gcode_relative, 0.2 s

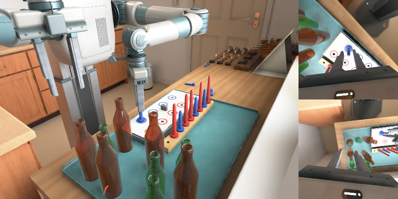R 485 -382 313, -1 0 -100, 26 97 0, 50. L 442 -84 103, 0 0 -100, -77 64 0, 36. Base. Camera 909 -606 498, -55 69 -47, 80 60 -5

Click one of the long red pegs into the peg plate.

T2 G91 G1 X21.7 Y-1.2 Z32.2
